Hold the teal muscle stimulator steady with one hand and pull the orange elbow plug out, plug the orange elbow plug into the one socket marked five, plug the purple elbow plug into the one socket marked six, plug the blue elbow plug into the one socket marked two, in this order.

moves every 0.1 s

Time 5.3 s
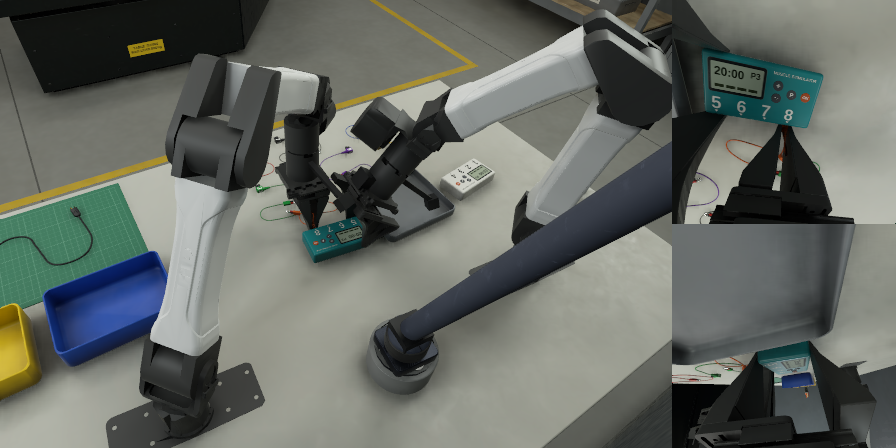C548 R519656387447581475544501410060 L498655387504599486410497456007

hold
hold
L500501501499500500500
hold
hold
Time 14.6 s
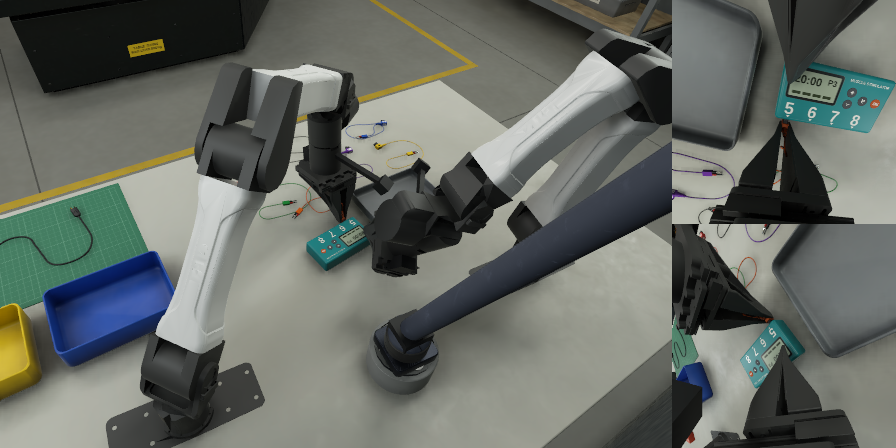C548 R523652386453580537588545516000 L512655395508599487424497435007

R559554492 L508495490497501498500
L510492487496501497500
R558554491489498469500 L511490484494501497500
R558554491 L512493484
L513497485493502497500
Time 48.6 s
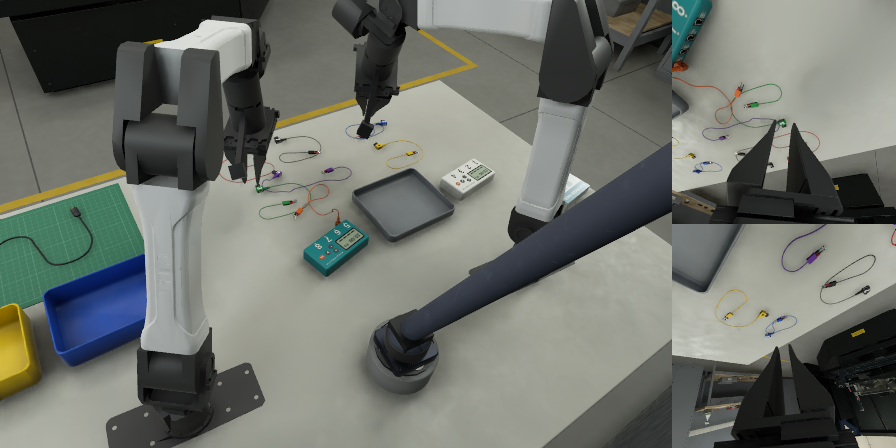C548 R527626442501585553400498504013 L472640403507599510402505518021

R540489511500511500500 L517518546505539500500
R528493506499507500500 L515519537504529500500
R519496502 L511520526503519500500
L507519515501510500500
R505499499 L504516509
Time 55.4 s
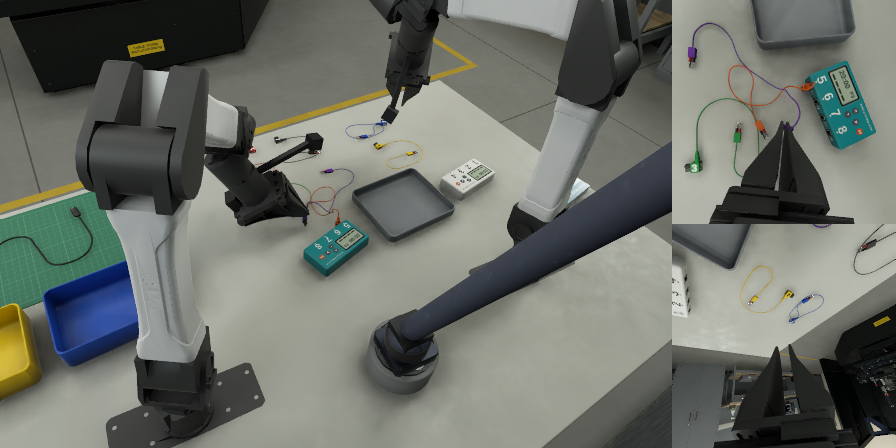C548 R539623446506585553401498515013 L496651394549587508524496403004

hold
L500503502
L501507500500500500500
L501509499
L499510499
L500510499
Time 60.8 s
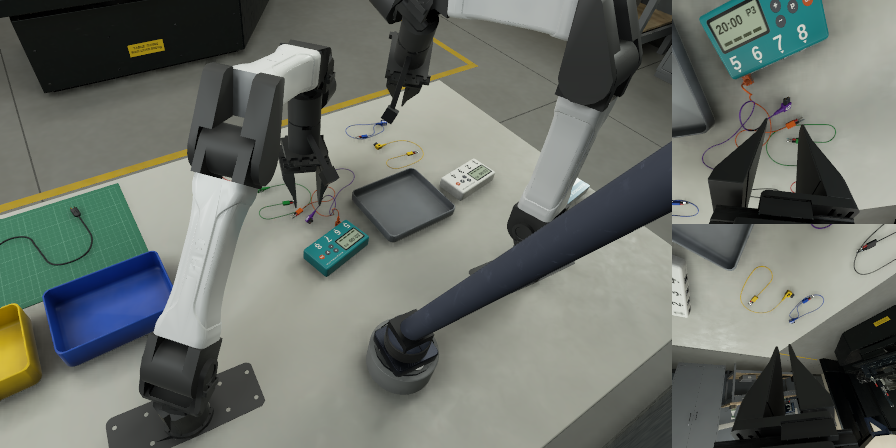C548 R539623446506585553401498515013 L496650398501599486403498478042

L504513493501501500478
L502510495
L502506497
L501507498500500499500
L500510498499500500500
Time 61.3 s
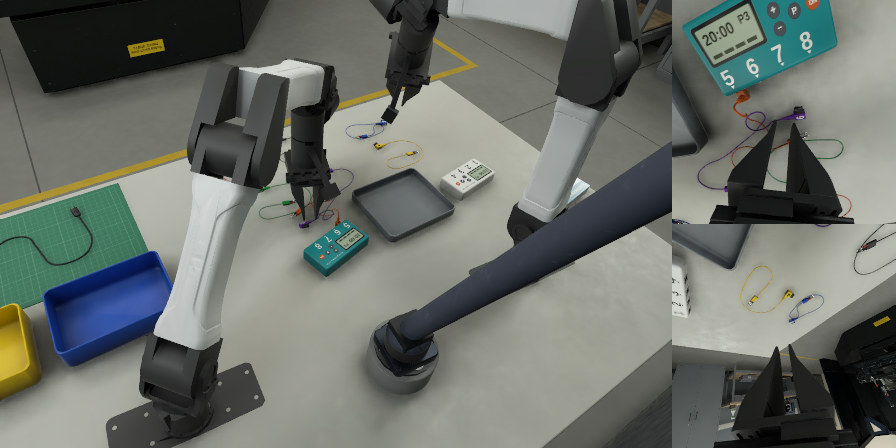C548 R539623446506585553401498515013 L497656396502599486402498478020

L501509499
L501510499
hold
L500510499
hold
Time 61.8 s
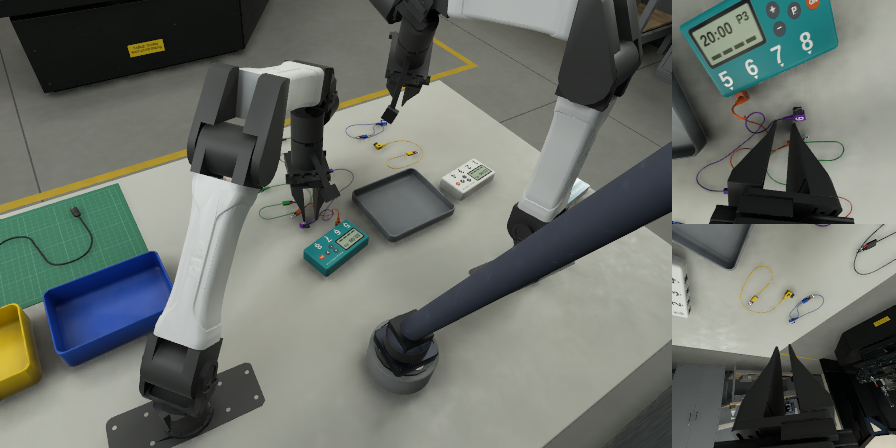C548 R539623446506585553401498515013 L497656396502599486402499478020

hold
hold
L501511499
hold
hold
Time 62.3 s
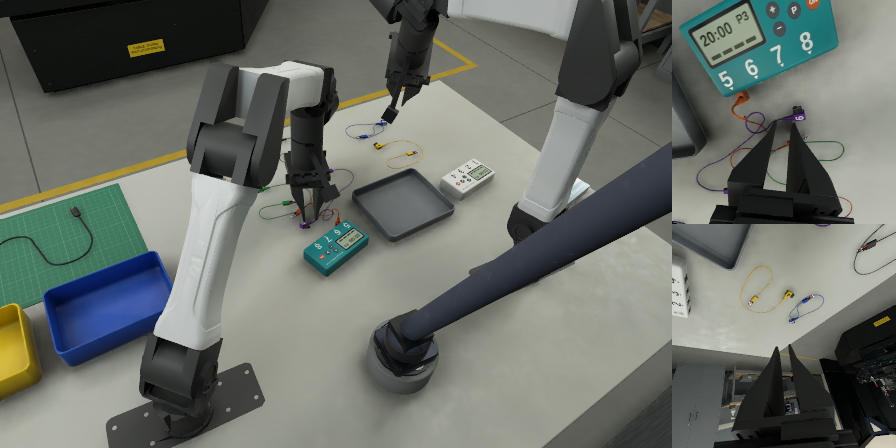C548 R539623446506585553401498515013 L497657396502599486402499478020

hold
hold
hold
hold
hold
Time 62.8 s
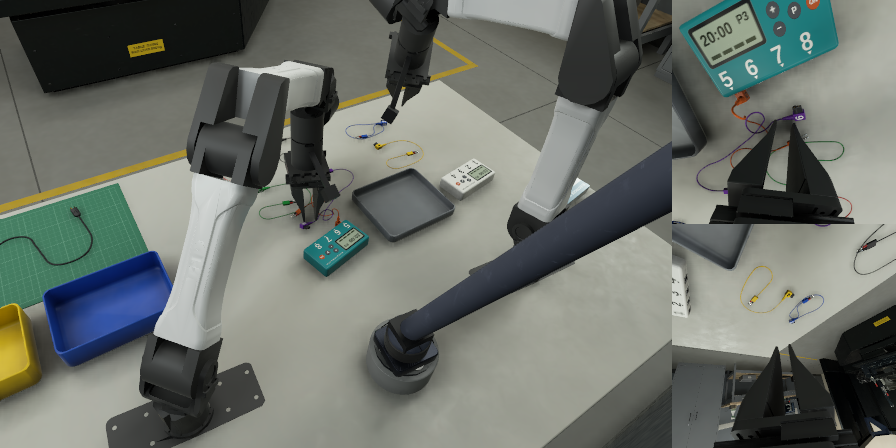C548 R539623446506585553401498515013 L497656396502599486402499478020

hold
hold
hold
hold
hold
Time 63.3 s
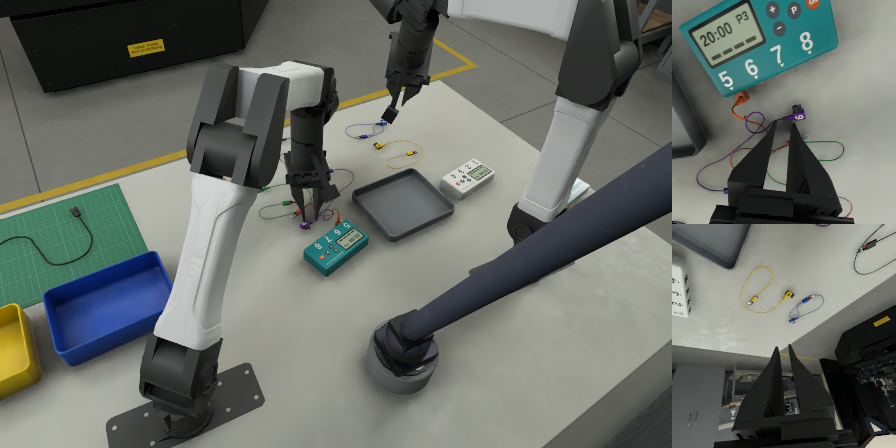C548 R540623446506585553401498515013 L497656396502599486402499478020

hold
hold
hold
hold
hold
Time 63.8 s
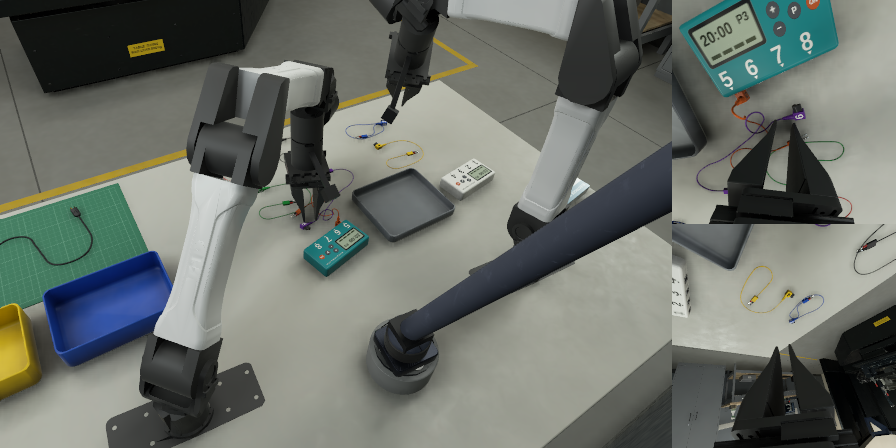C548 R540623446506585553401498515013 L497656396502599486402499478020

hold
hold
hold
hold
hold
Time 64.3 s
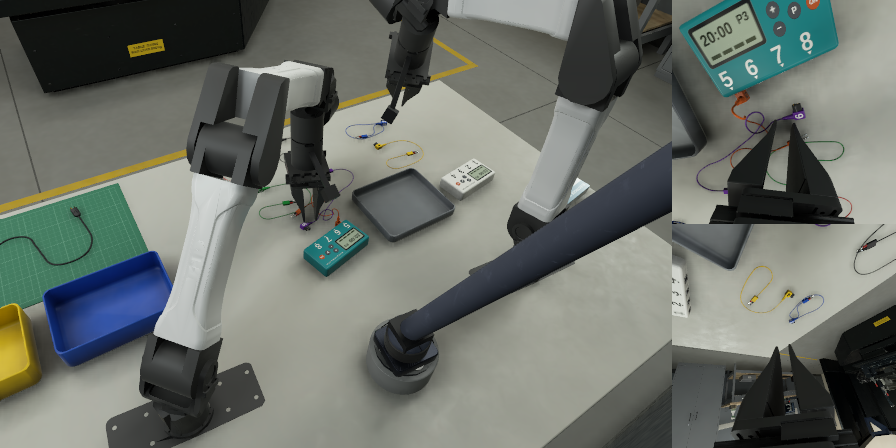C548 R540623446506585553401498515013 L497656396502599486402499478020

hold
hold
hold
hold
hold
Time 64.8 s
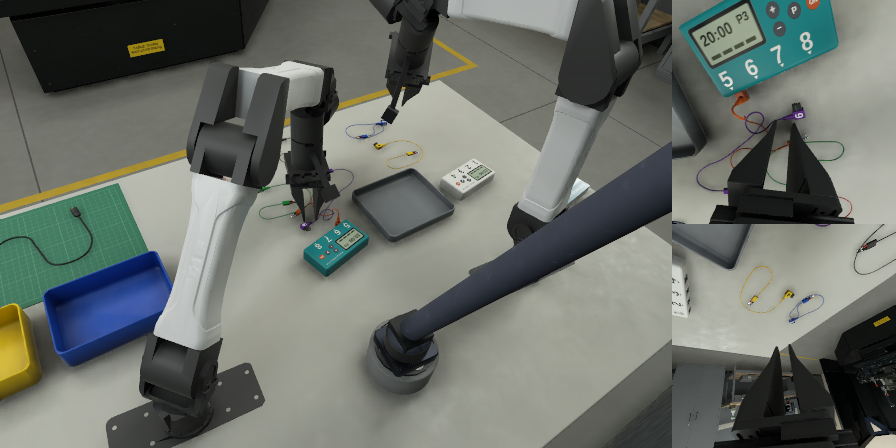C548 R540623446506585553401498515013 L497656396502599486402499478020

hold
hold
hold
hold
hold
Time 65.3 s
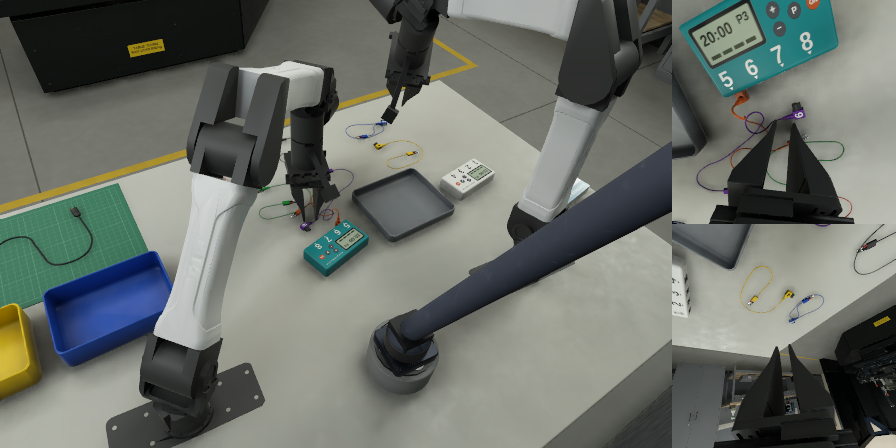C548 R540623446506585553401498515013 L497656396502599486402499478020

hold
hold
hold
hold
hold
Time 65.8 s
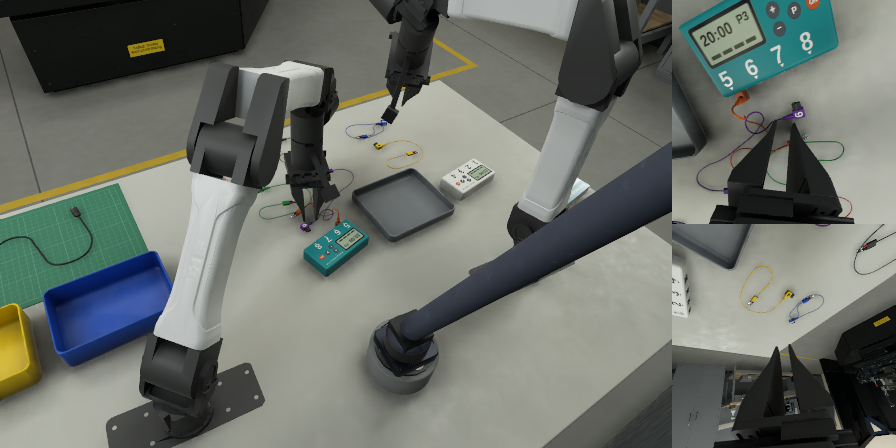C548 R540623446506585553401498515013 L497656396502599486402499478020

hold
hold
L500505500500500500503
R499500498499499500514 L499498500
R489503493498494499500 L501484500
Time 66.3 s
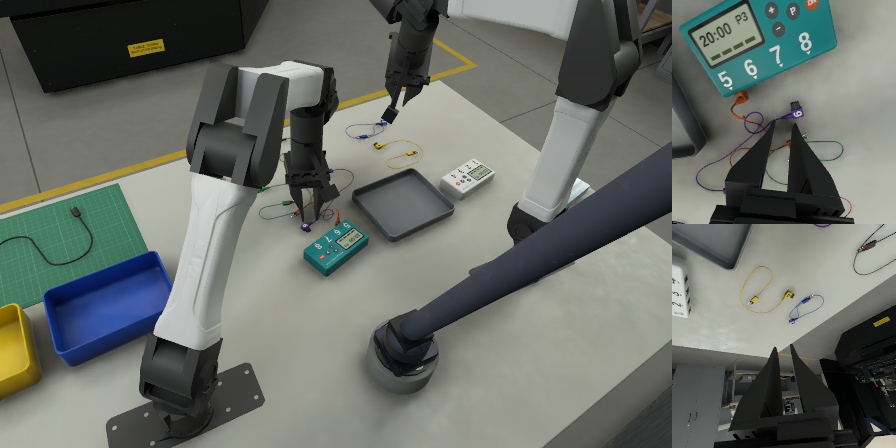C548 R539623445506585552401498514026 L497656395501599485402498478023

R479507488496487496500 L499470500501500500500
R467511480493474493500 L481465495503497499500
R462513474490462490500 L459469486503495500500
R461513470489454489500 L440475479503489501500
R462513468490450489500 L433482476503484501500
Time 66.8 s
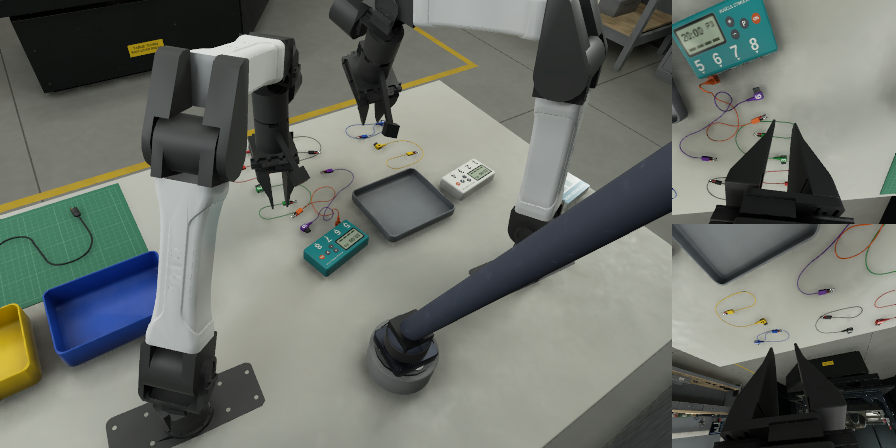C548 R523628434492591540410511458027 L479643390502599489405498468023

R464513465491449490500 L432486472503480501500
R466514463492449491500 L433489471503477501500
R468515463492448492500 L434490470503474502500
R469516462493448493500 L434490470504472502500
R469517460494447495500 L432491471504469503500
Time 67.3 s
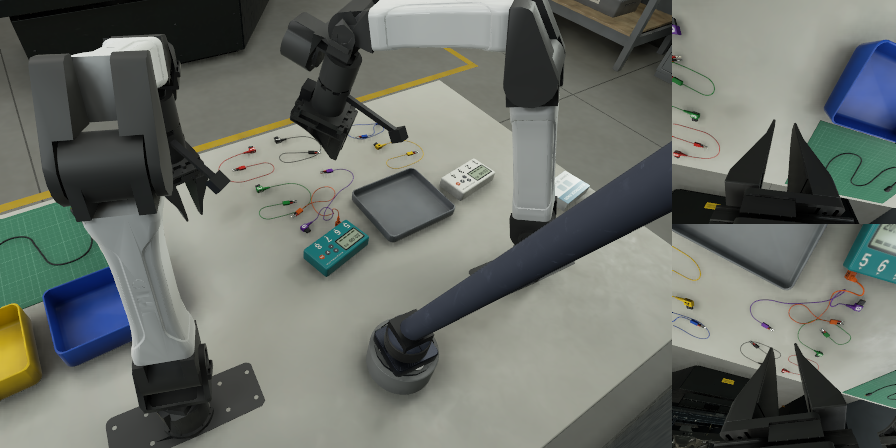C548 R509635418481597518468511406027 L450638377502600495424499434023

R470519458495448497500 L430493474503468504500
R474522457494450498500 L431495479502470503500
R479525457495454498500 L433496484501473503500
R485526462496465499500 L441496489501479502500
R490525470497477499500 L451499492501486502500
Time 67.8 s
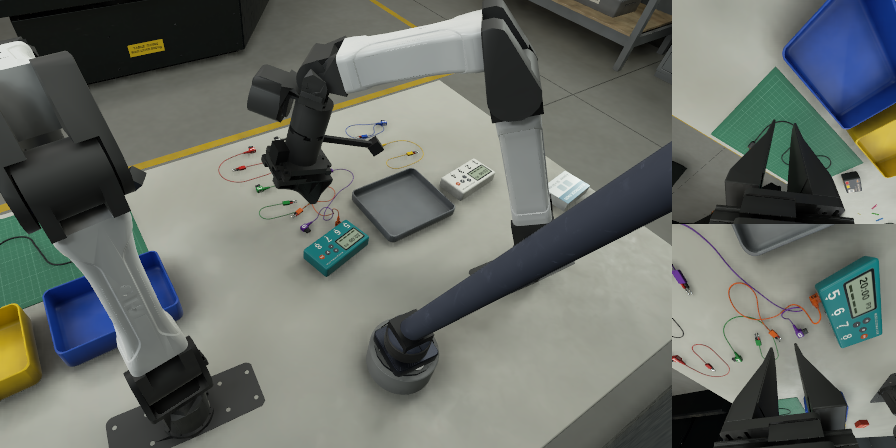C548 R498645398480598494545504411027 L417636368498600499463499407023

R494520482498489499500 L468500494500492501500
R497516490 L481500497
L490500500
hold
R500503498500500500500
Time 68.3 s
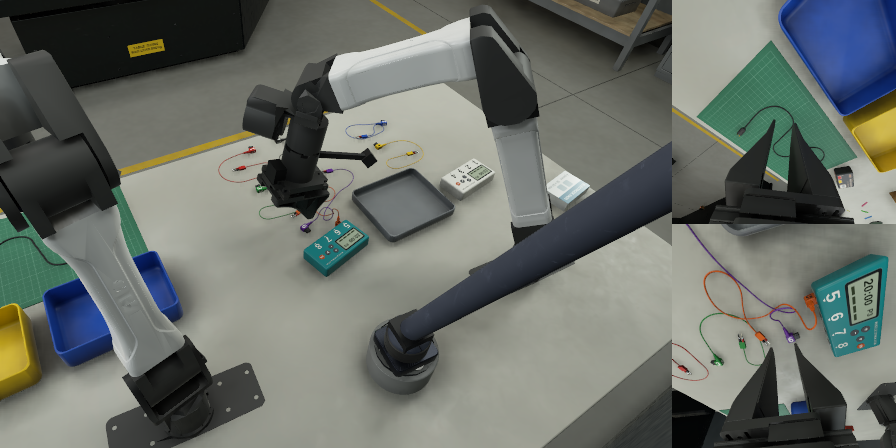C548 R496650393481598491554502416027 L408636367497600500470499405023

hold
R500503499
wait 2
R501500500498499503500
R502499501496499507500
R504499500493498511500
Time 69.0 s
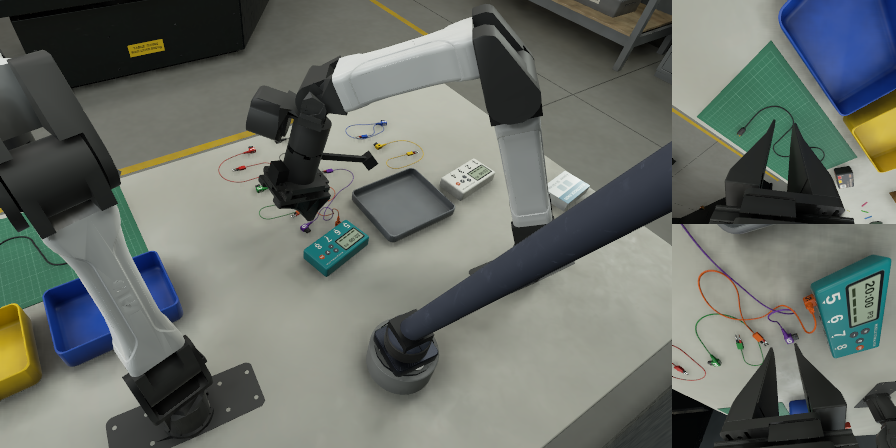C548 R497651393478597488554502416027 L408636367497600500470499405023

R505499502490498515500
R504501502488498517500
R503502501488497518500
R501504499488497518500
R501506499489497516500
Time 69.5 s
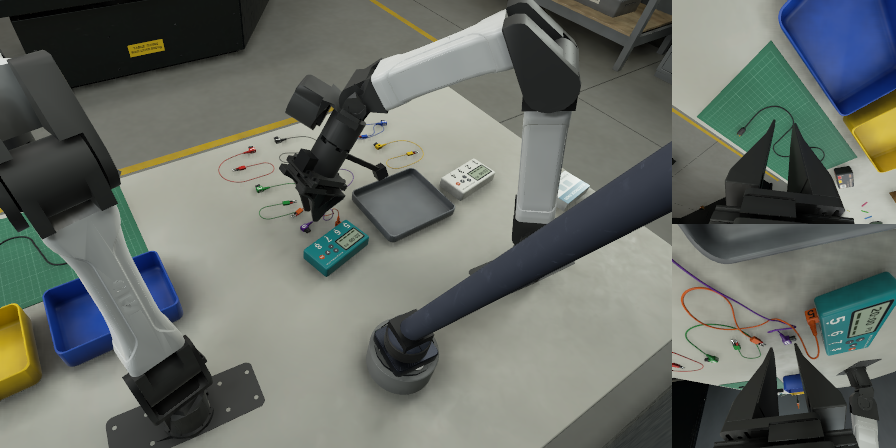C548 R498652394455584469557500418027 L408636367497600500470499405023

R501509499492498511500
R502510499495499507500
R502508499
R503506500
hold
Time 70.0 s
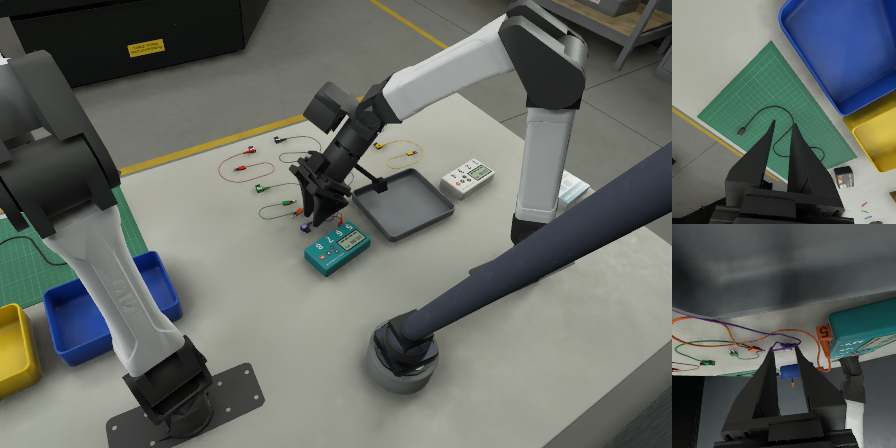C548 R498656394446575462558500419027 L408636367497600500470499405023

hold
hold
R501505499500498499500
R500508499500496498500
R500511500
R501512500
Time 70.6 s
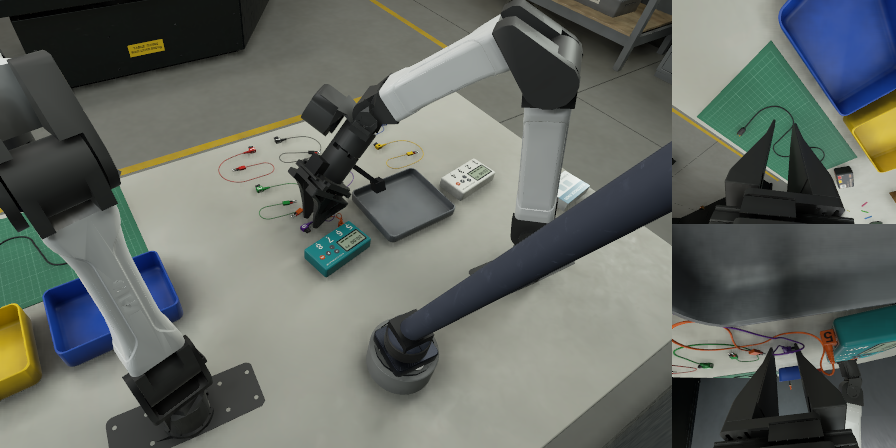C548 R498657393448575460561500421027 L408636367497600500470499405023

R501513500500499499500
R501513500500499499473
hold
hold
hold
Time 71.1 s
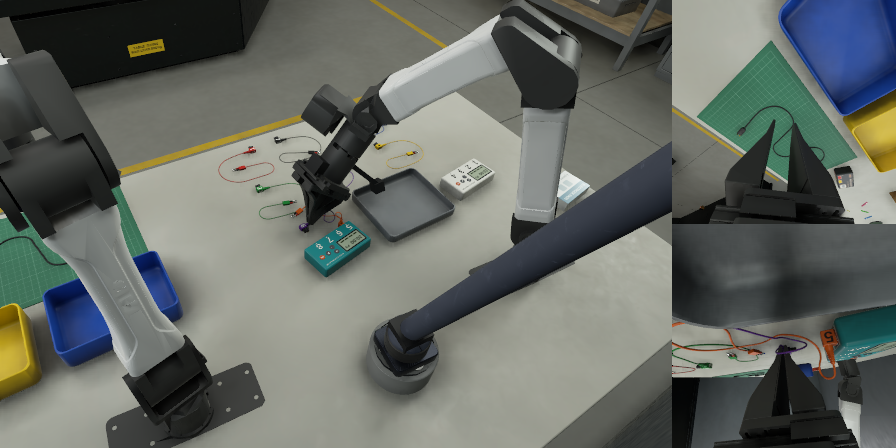C548 R497657393447575459561500421002 L408636367497600500470499405023

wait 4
R497492502502499499500
R490474503505498499500
R480467506516493496500
R472471507528488493500
R469477508535484490500
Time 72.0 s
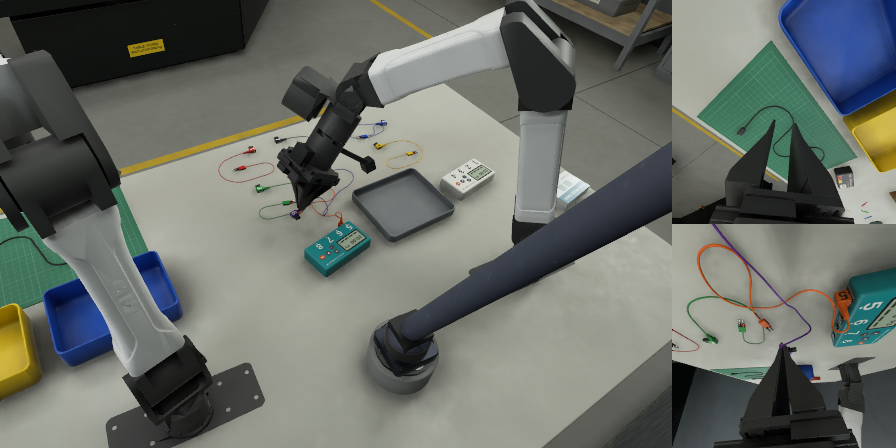C548 R493649394453582467565507425002 L408636367497600500470499405023

R471483509538482487500
R474488509539480485500
R475491507539478484500
R474492506539476482500
R472491507540475481500
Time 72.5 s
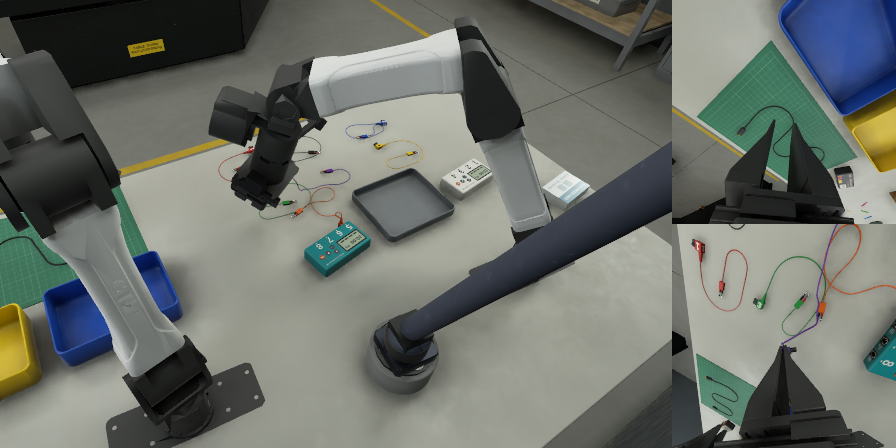C548 R478641399478595522591528470002 L408636367497600500470499405023

R471492507540475481500
R473495508539476480500
R477505508535479481500
R483514509530483484500
R495519509518490491500
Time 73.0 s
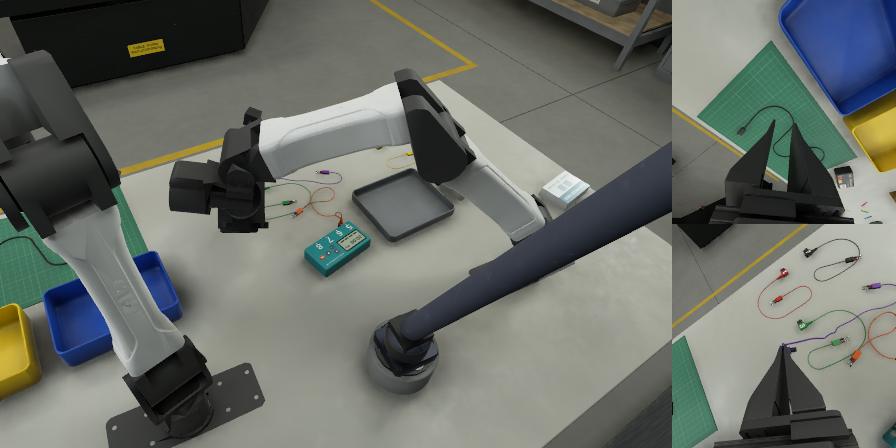C548 R465641403485571569598503517002 L408636367497600500470499405023

R506519508
R509517503
R507510502
R503502502
hold
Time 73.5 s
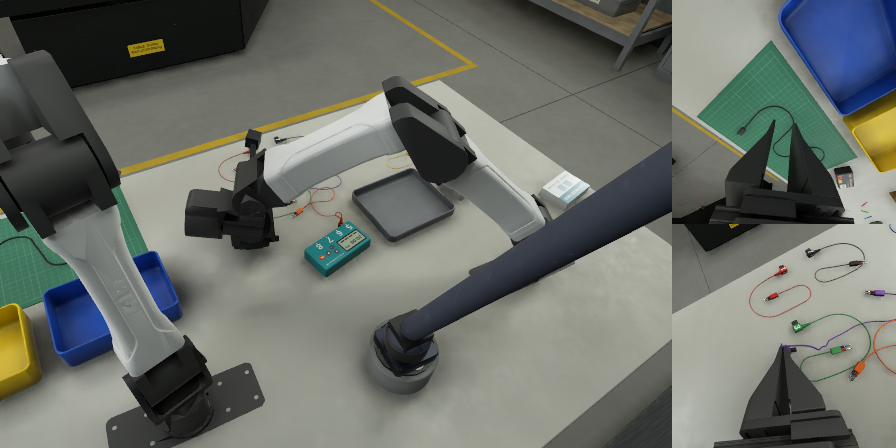C548 R468649405486567573598498521002 L408636367497600500470499405023

hold
R501500501
R501504500501500500500
R501505501
R500505501
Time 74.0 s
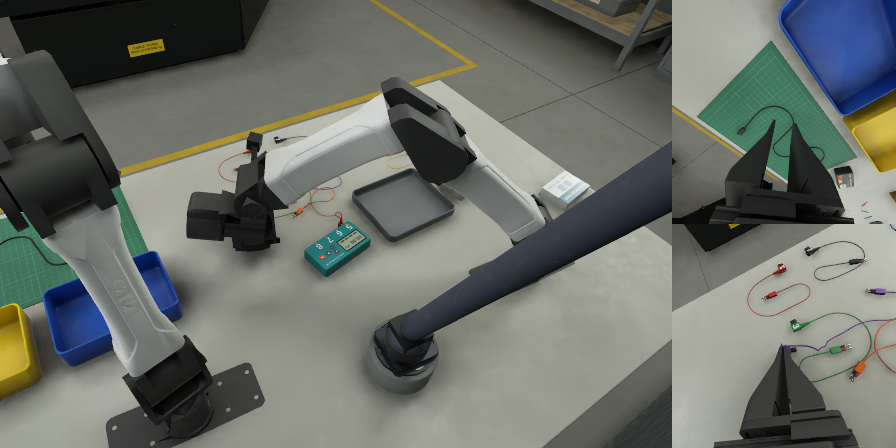C548 R468650405485567573598498521002 L408636367497600500470499405023

R501508501
R501509501
R501509500
R501507500
R501506501
hold
R500506499500500500500
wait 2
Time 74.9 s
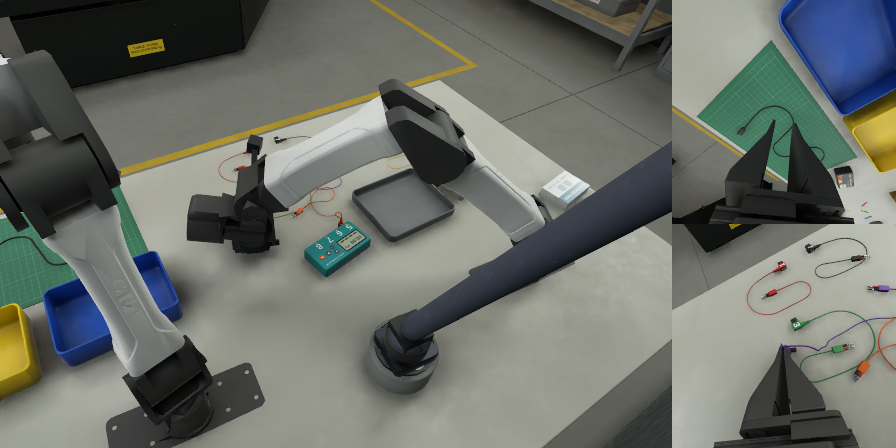C548 R468651405485567573598499521002 L408636367497600500470499405023

R501502500 L508502512500498499519
R501497502500500500516 L517504526502496498500
L528506539503491496500
R501496499 L537507545503487493500
R502489490500500501500 L547510547502484491500
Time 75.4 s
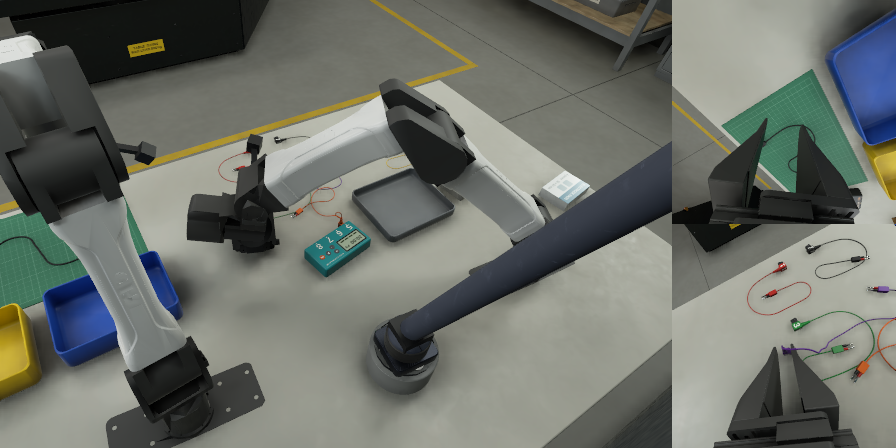C548 R468651405485567573598499522018 L417638380502600503481503402042

R507481482 L555513544501483490500
R519471477 L560515540499482490500
R533465479501499501500 L562515535498483490500
R544467487501498501500 L562515528496485491500
R546474492500498501500 L561514522496487492500
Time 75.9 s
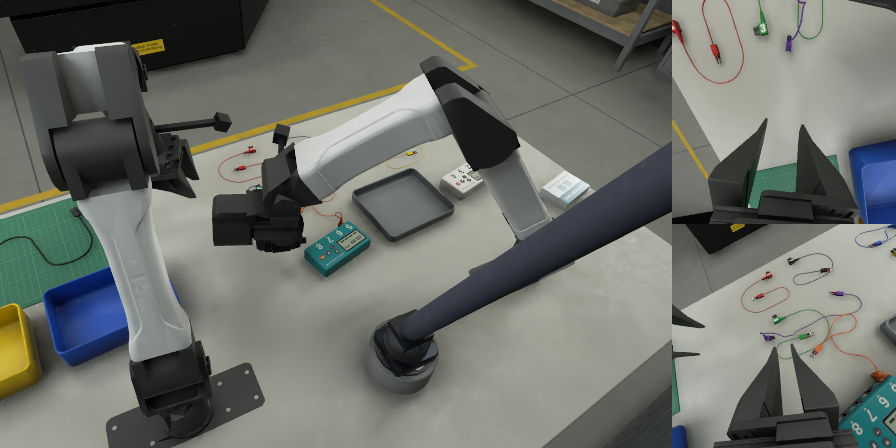C548 R482638396483566573597499523018 L448644400518598505512503401042

R543483496500498501500 L552513516496490494500
R537489497 L542512511497493496500
R526494498 L528510506
R516495498 L517509502499499499500
R508496499 L509506500
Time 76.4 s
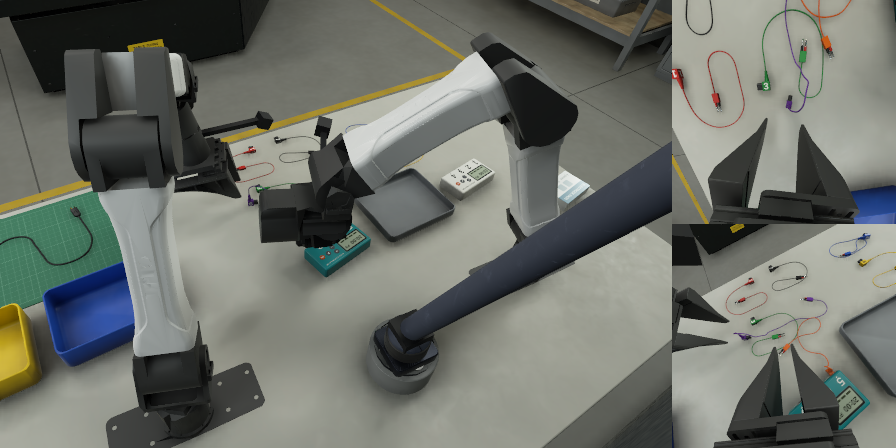C548 R495634396482566572597500524018 L464648405522597504519500402042

hold
R502498500 L501503500
hold
hold
hold
L504504500500499500500
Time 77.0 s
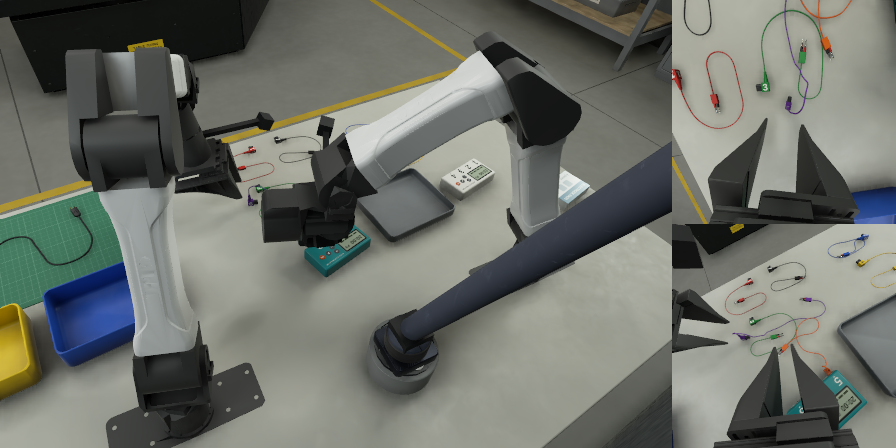C548 R496634396482567573597499524018 L464648404522597504519499402042

L507506499500498500500
L507513498499498500500
L506518498499498500500
L505517500
L506514501499500501478
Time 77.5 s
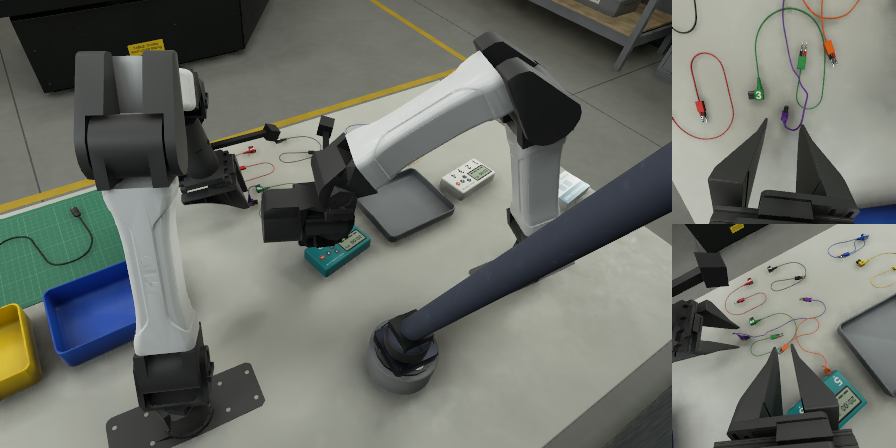C548 R496634396482567573597499524018 L467654404522598504522499402042

L505511501499500501500
L503510500
L500510500
L500510499
L501510499
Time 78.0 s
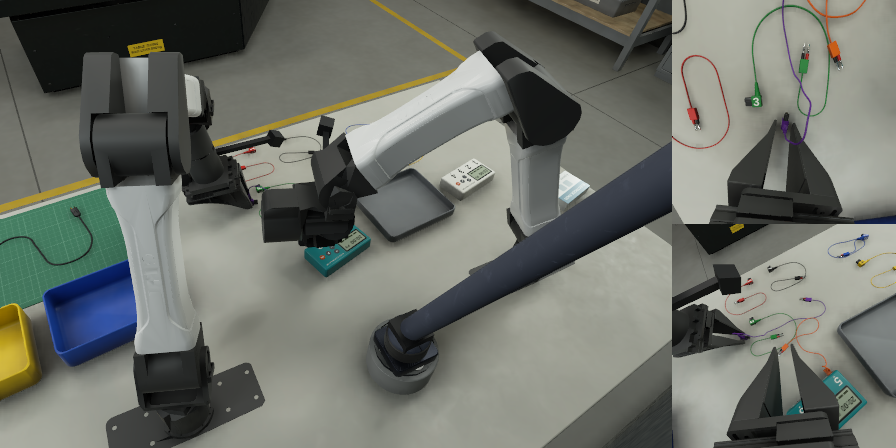C548 R496634396482567573597499524018 L467658405522598503522498403020

L499511499
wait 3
L500501500500501501500
L501492501501503501500
L500491502
L500494504501501501500
hold
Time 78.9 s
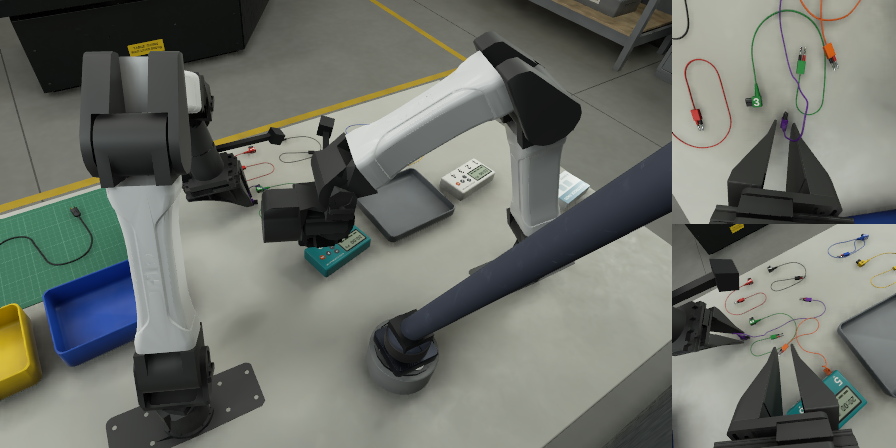C548 R496634396482567573597499524018 L468656405522598503520498402020

hold
L499498501
hold
hold
L500499501
L500499500501500501489
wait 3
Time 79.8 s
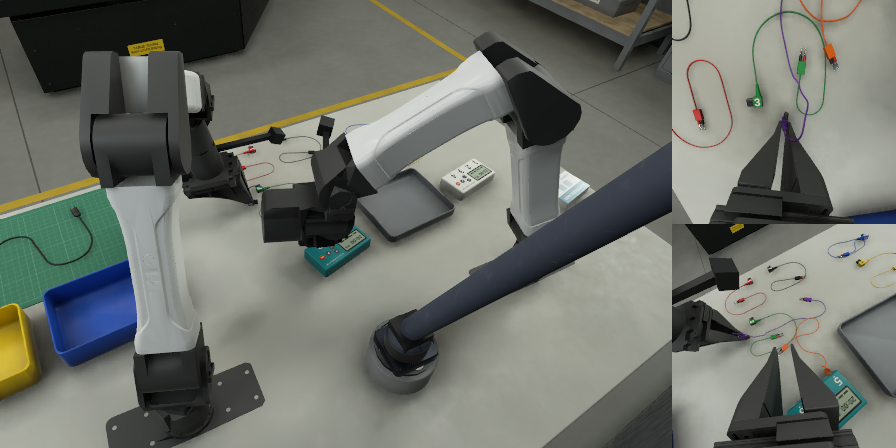C548 R496634396482567573597499524018 L468656405521598503520499402008

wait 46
L499501500
L498509498499500501500
L498517496497500502500
L497520492495500503500
L496520490494500504497
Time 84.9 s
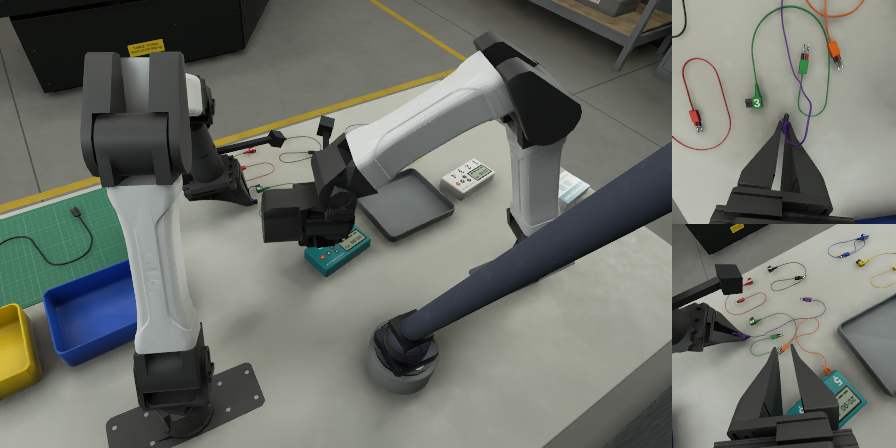C548 R496634396482567573597499524018 L468658405520598503520499402008

L495520488493500504500
L494521488
hold
hold
L496520489
L497518490494500503500
L497514493496500502500
L499511495497500501500
L500510495
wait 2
R508498492495499504482 L506493498499502501500
R517497484490498509500 L516478498500508501500
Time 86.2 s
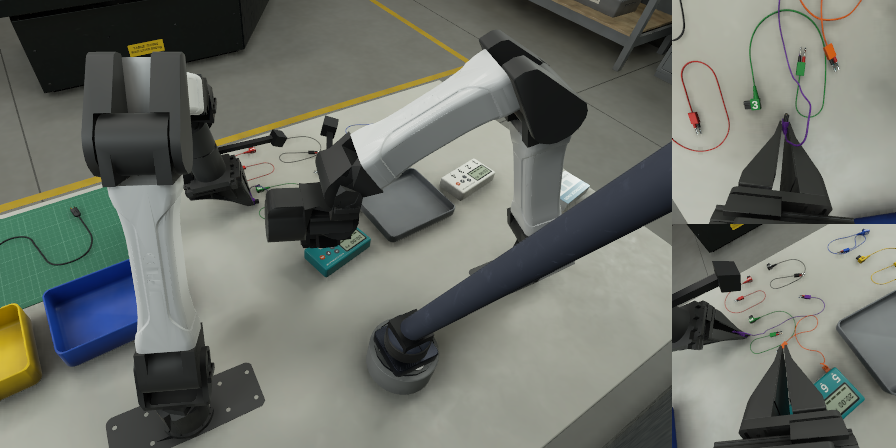C548 R498634394480569570597503525000 L470656404521598502518498402007

R525498477483496515500 L534479493500525501500
R529501474478495519500 L549488487499542501500
R531506475476493519500 L556499480499552501500
R531511477477492518500 L554506474498553500500
R526516481481493514500 L546510473497545500500
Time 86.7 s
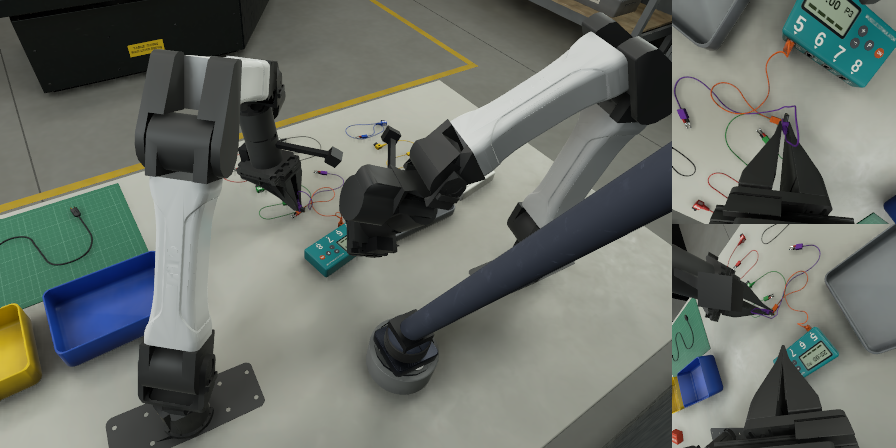C548 R511635384455579542589537527000 L491652397518598488455497411007

R520519485487495509500 L536510476497533500500
R512519491 L525507482499518499500
R507516497 L516503488
R502509499 L508502493500502499500
hold
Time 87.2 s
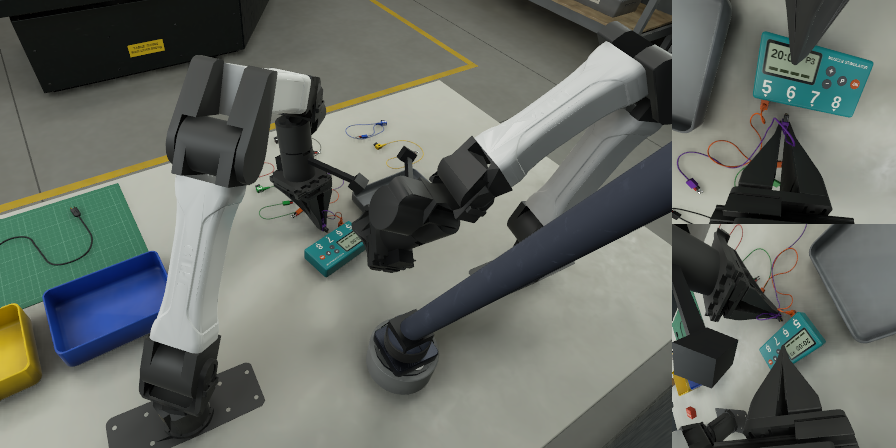C548 R516643380447579531585547526000 L503655390514597481430497429007

hold
hold
hold
R501508499500501499500
R502514498499503499500 L501498501
R502519498 L501498501501500500500
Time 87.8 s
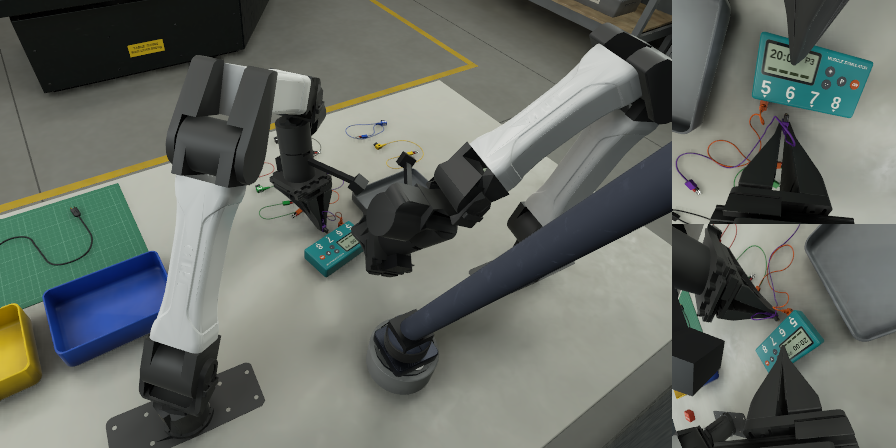C548 R516646380448580531585546524000 L503656390514597481430496429007

R502519499499502500500 L502497500
R501515499500501500500 L504497499500501498500
R502511499500501499500 L507496498499502497500
R509516499499500495500 L507496497498502497500
R520525498498499489500 L506498498
